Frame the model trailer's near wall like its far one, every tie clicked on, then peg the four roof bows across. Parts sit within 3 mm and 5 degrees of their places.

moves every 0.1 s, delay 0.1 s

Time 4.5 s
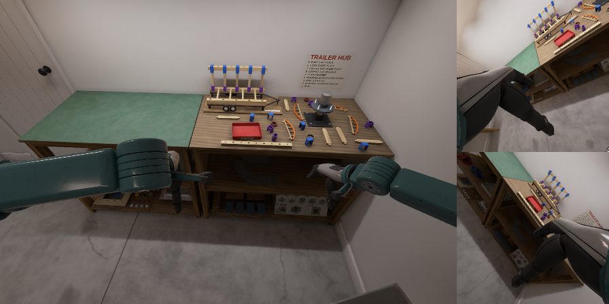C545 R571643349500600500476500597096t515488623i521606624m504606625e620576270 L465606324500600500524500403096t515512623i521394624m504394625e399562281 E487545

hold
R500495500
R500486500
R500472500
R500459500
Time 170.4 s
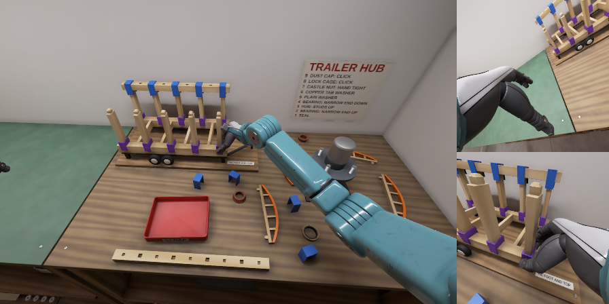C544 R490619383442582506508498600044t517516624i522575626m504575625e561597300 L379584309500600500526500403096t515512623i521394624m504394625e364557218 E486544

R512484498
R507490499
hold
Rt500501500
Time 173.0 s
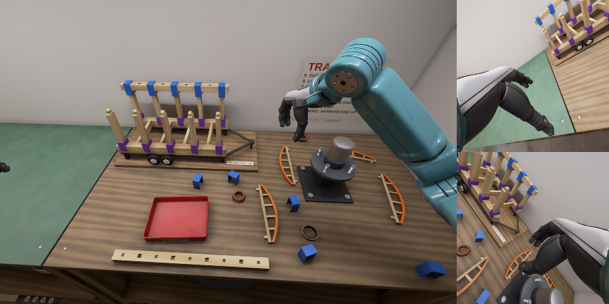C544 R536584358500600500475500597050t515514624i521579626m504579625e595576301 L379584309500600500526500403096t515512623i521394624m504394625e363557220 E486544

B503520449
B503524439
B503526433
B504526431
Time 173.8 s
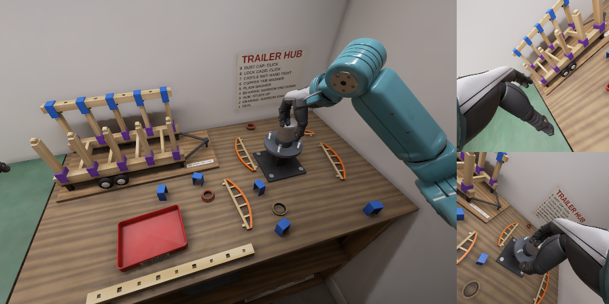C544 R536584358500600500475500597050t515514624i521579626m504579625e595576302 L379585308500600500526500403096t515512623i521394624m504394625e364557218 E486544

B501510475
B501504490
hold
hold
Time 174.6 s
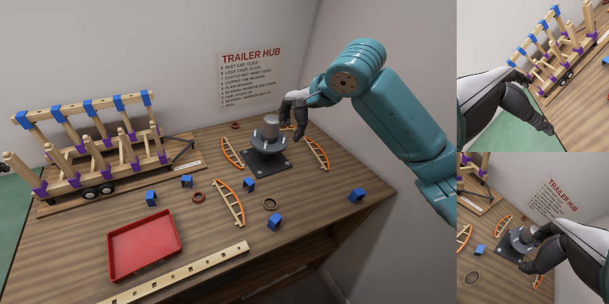C544 R536584358500600500475500597050t515514624i521579626m504579625e595576303 L379584309500600500526500403096t515512623i521394624m504394625e364557218 E486544

E542506
E563508
E564509
E545506
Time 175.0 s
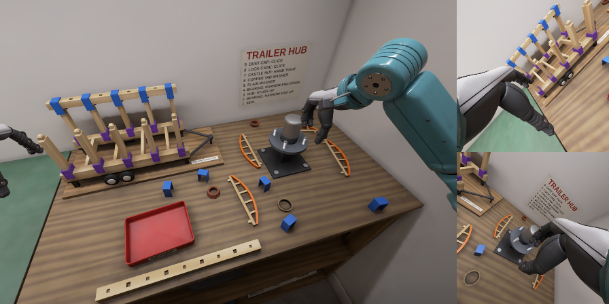C545 R559584349500600500493500600050t515514624i521579626m504579625e606575284 L395584329500600500508500400096t515512623i521394624m504394625e364556243 E496545

hold
hold
hold
hold
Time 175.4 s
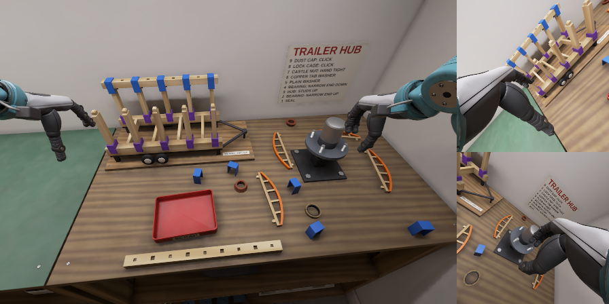C546 R572584341500600500504500600050t515514624i521579626m504579625e611575271 L407584340500600500496500400096t515512623i521394624m504394625e366556258 E503546

hold
hold
L505502497500505500500t500498501i500502501m500503500
L511506494500512500500t500492501i500508501m500508500
L519511488500522500500t500489501i500511501m500512500
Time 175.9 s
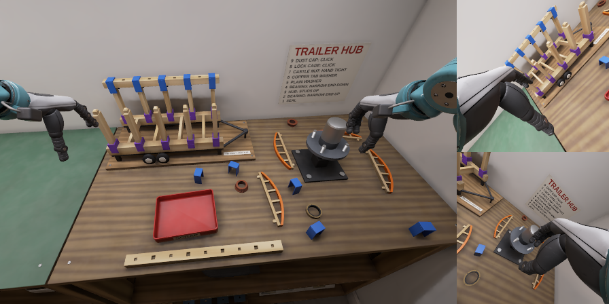C546 R572584341500600500505500600050t515514624i521579626m504579625e612575271 L409584339500600500491500400096t515511623i521396625m504395625e366556258 E503546

L526514483500531500500t500488500i500513500m500512500
L531516481500536500500t500488500i500511500m500512500
L533518480500538500500t500488500i500511500m500512500
L533518480500539500500t500497500i500501500m500501500
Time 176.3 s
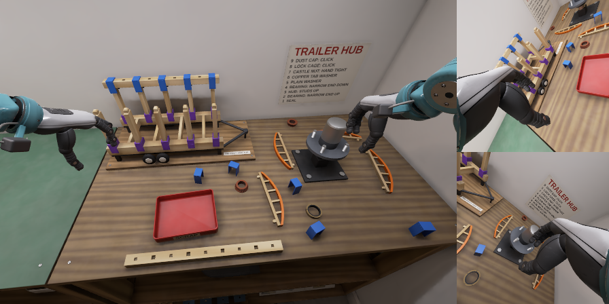C546 R572584341500600500505500600050t515514624i521579626m504579625e612575271 L422592331499600500442500419066t515494624i521413626m504413625e366557255 E503546

L533518480500539499500t500484500i500509500m500504500
L533518480499539499500t500498500i500502500
L533518480499539500500t500497500i500504500m500505500
L533518480500539500500t500498500i500503500m500501500
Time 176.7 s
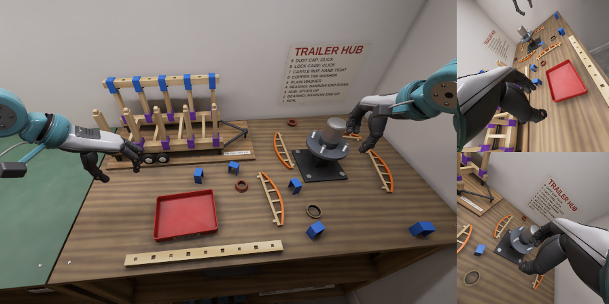C546 R572584341500600500505500600050t515514624i521579626m504579625e612575271 L436599323500600500407500464055t515487624i521418626m504416625e370565262 E503546

L534518480500539500500t501477496i500515498m500507499
L533518480500539500500t499500500i500501500m500502500
L533518480500539500500t500506500m500502500
L533518480500538500500
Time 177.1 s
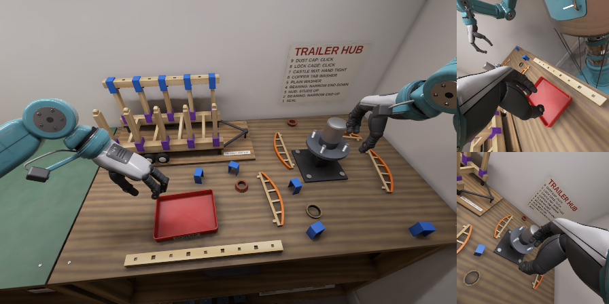C546 R572584341500600500505500600050t515514624i521579626m504579625e612575271 L450607314500600500402500521045t515481624i521423625m504420625e380575273 E503546

L534518480500538500500
L533518480500538500500t500502500
L533517480500539500500
L533517480500539500500
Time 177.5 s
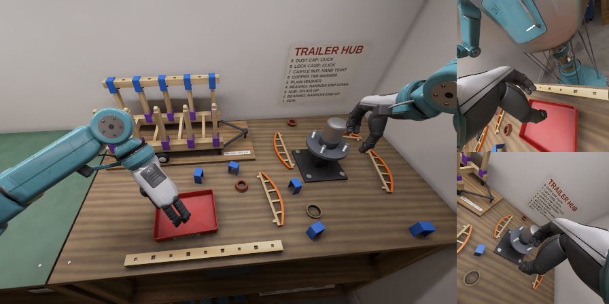C546 R572584341500600500505500600050t515514624i521579626m504579625e612575271 L463614307500600500424500565052t515486624i521420626m504420625e391581282 E503546

L534517480500538500500e541503525
L532518481500536500500e539496524
L529520482500534500500e537492522
L522522486500525500500e529497513
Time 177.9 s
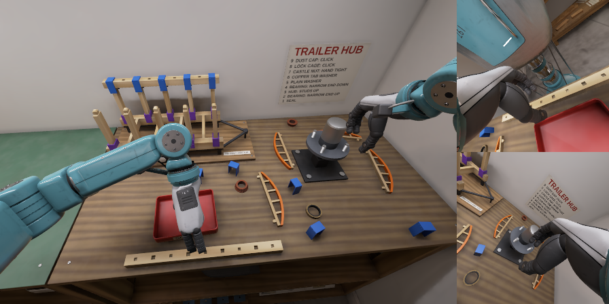C546 R572584341500600500505500600050t515514624i521579626m504579625e612575271 L478623298500600500476500597052t515487624i521420626m504420625e413582295 E503546

L513523492500515500500
L506520497500507499500
L501514499
L500506500
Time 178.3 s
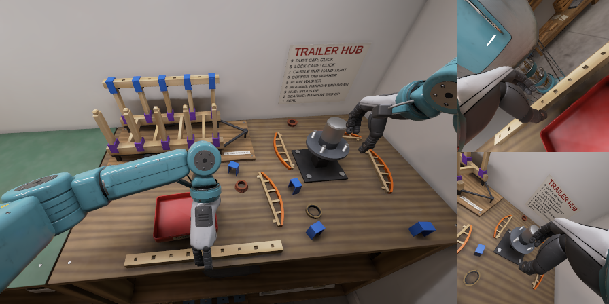C546 R572584341500600500505500600050t515514624i521579626m504579625e612575271 L482631296500600500490500600052t515487624i521420626m504420625e419584295 E503546

L500502500
hold
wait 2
L499504499t500495500i500505500m500505500
L499508498
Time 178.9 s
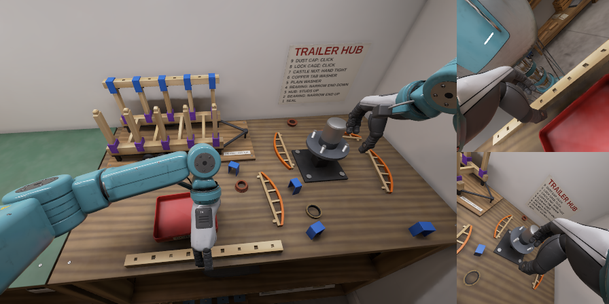C546 R572584341500600500505500600050t515514624i521579626m504579625e612575271 L482632295500600500490500599050t515486624i521421626m504421625e418584295 E503546

L499514498t500495500i500505500m500505500
L500517498501500501500t500496500i500506500m500505500
L500515499t500496500i500506500m500505500
L500511499500500500500t500496500i500506500m500505500
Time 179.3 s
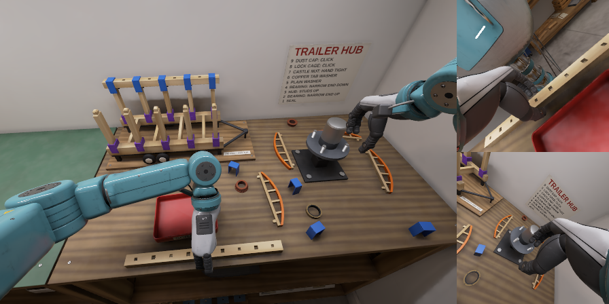C546 R572584341500600500505500600050t515514624i521579626m504579625e612575271 L482638295499600500490500599039t515481624i521428626m504427625e419586294 E503546

Lt500496500i500506500m500505500
L500502500t500496500i500506500m500505500
Lt500496500i500506500m500505500
Lt500496500i500501500m500505500
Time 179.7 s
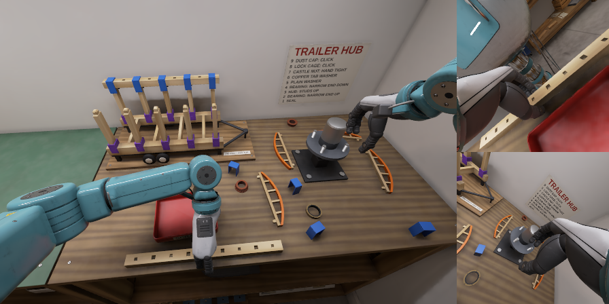C546 R572584341500600500505500600050t515514624i521579626m504579625e612575271 L482640295500600500490500599027t516476624i521435626m504433625e419587293 E503546

Lt499496500m500505500
Lt499500500m500505500
Lt500495499i500506499m500501499
Lt501485496i500512497m500504498
Lt502475492i499517494m500506496
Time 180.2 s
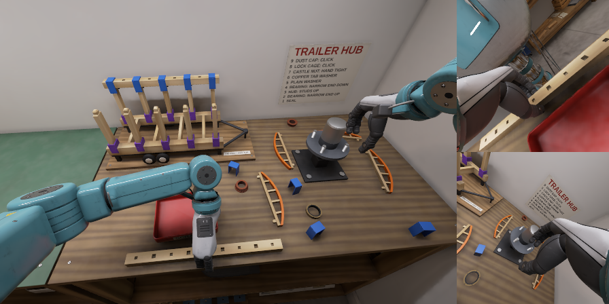C546 R572584341500600500505500600050t515514624i521579626m504579625e612575271 L482640295500600500490500599023t515475625i521436626m504437626e419587293 E503546

Lt502474491i499516494m500508497
Lt503474491i499517493m500509496
Li499517494m500509497
L500498500
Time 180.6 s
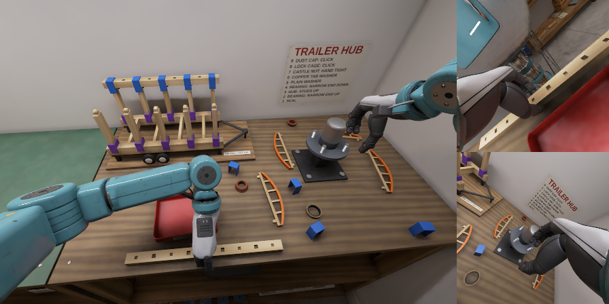C546 R572584341500600500505500600050t515514624i521579626m504579625e612575271 L482640295500600500490500599020t515472624i521438625m504438625e419587293 E503546

L500493500
L500486501500499500500
L499473501501497501500
L498462502502494503500
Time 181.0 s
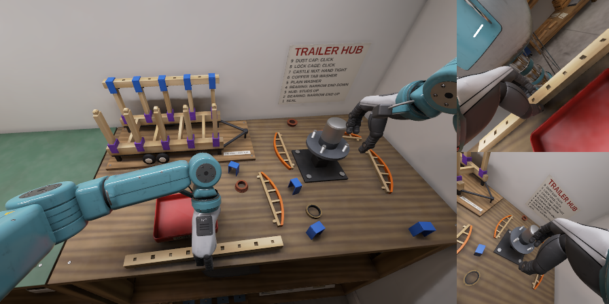C546 R572584341500600500505500600050t515514624i521579626m504579625e612575271 L482637295500600500489500599019t515472624i520438626m503438625e419586294 E503546

L495455506505485507500
L492453510508476511500
L490453513511470514500e487470512
L489454515512466515500e486459514
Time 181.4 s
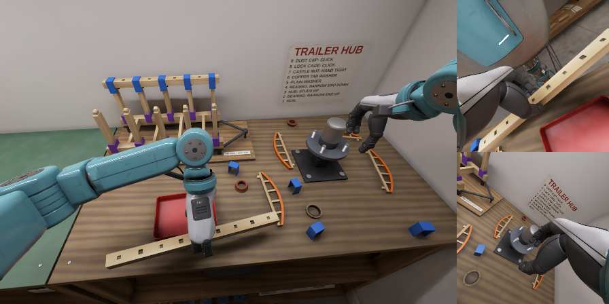C546 R572584341500600500505500600050t515514624i521579626m504579625e612575271 L479619297489599507469490595019t516472624i520438626m503438625e415579297 E503546

L488456518512464513500e486458512
L487460522511463511500e487465507
L487464525510462509500e488472503
L486467528510462507500e489473501
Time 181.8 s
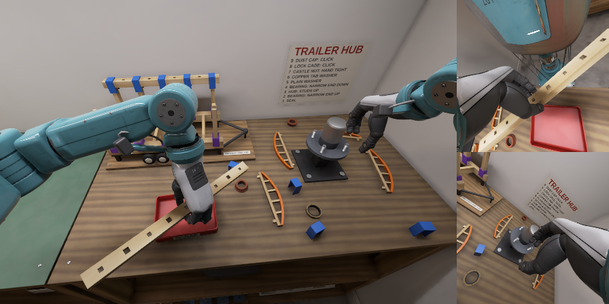C546 R572584341500600500505500600050t515514624i521579626m504579625e612575271 L472598306463592511428464559019t516472624i520438626m503438625e408560302 E503546

L486469529511462506500
L486470530511462506500
L485472532511462504500
L484476535511462501500
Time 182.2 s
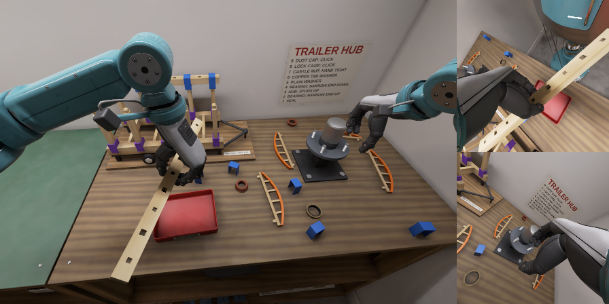C546 R572584341500600500505500600050t515514624i521579626m504579625e612575271 L466585319451587500413451506019t516472624i520438626m503438625e404550301 E503546

L483481539511462498500t502475491i500518493
L482485542511462496500
L481487544512462495500
L481488544512462495500
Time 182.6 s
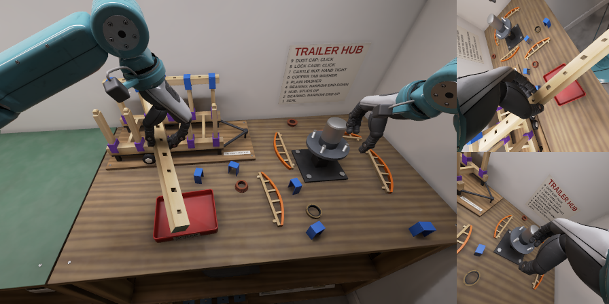C546 R572584341500600500505500600050t515514624i521579626m504579625e612575271 L458577335458590487424458451019t515472624i522438625m504438625e399546299 E503546

L481489544512462494500
L481491546512463492500
L481496549513464490500
L481501551514465489500
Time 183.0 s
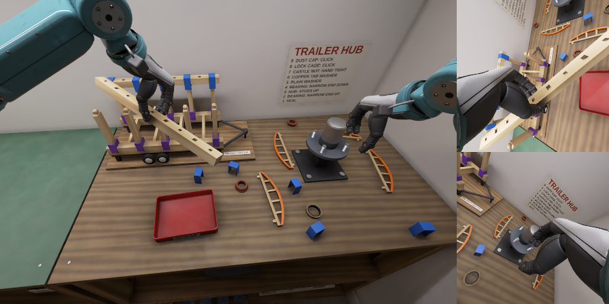C546 R572584341500600500505500600050t515514624i521579626m504579625e612575271 L452573352473595484455473415019t515472624i522438625m504438625e398545299 E503546

L481505549514467488500
L483508545513471488500
L488513533509479492500
L494517519505488496500
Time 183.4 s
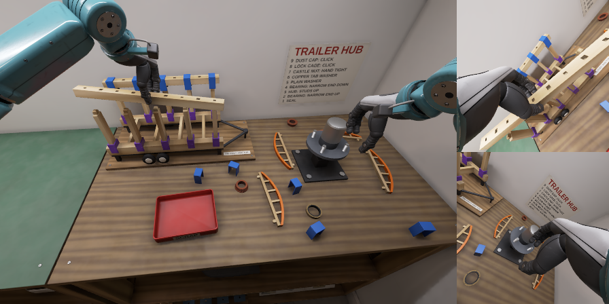C546 R572584341500600500505500600050t515514624i521579626m504579625e612575271 L444574373496600495499495400019t515472624i522438625m504438625e399548299 E503546

L498515508503495498500
L500511502
L500506499501500500500
hold
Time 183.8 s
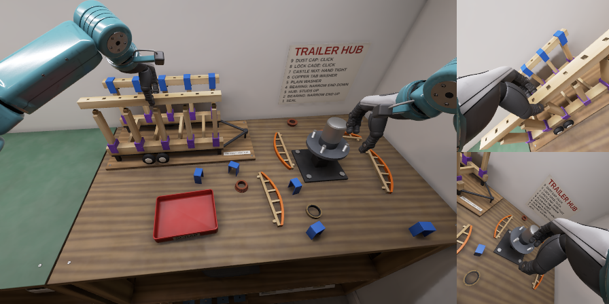C546 R572584341500600500505500600050t515514624i521579626m504579625e612575271 L442580378501600500510500401019t515472624i522438625m504438625e399552299 E503546

hold
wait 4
L501500500
L502502500
L502504500
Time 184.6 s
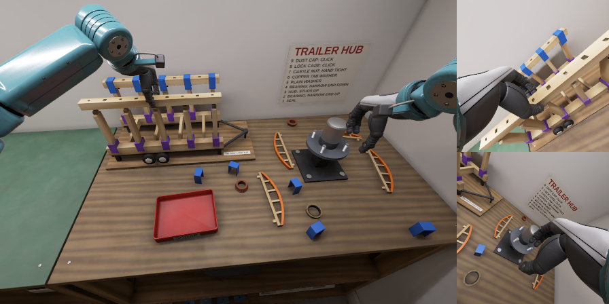C546 R572584341500600500505500600050t515514624i521579626m504579625e612575271 L443581378500600500510500401019t515472624i522438625m504438625e399552299 E503546

L501505500501500500500
L501505500
L500505499
L500505499
